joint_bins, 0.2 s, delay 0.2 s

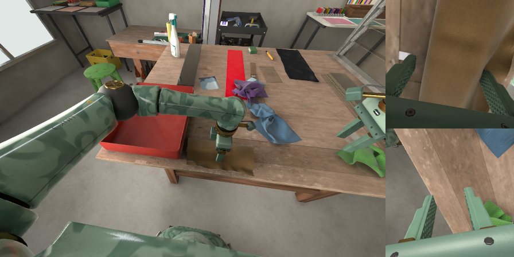R joints 96 76 -76 111 134 -122 -3, 446 -400 170, -1 -1 -100, 99 -17 -1, 40. L joints 91 1 -97 84 109 -98 24, 460 -59 23, 1 0 -100, -100 1 -1, 89. Torso joints 243. Base. Head 8 52. Camera 182 10 490, 61 9 -79, 14 -99 0

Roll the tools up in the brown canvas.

128 128 128 128 128 128 128 93 128 128 128 128 128 128 128 191 128 128 128 128 128 128
